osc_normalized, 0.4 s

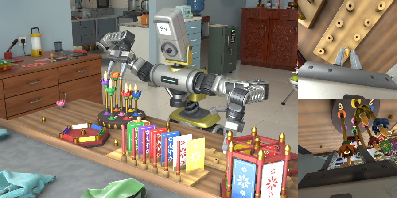R 354 -151 230, 56 13 -82, -23 97 0, 66. L 412 542 57, 10 -18 -98, -88 -47 0, 21. Base. Camera 1665 1308 680, -70 -66 -29, -68 73 -1

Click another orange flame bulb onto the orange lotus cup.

[-0.012, 0.000, 0.045, 0.000, 0.000, 0.000, -0.20, 0.000, 0.000, 0.050, 0.000, 0.000, 0.000, 0.99, 0.000, 0.000, 0.000]
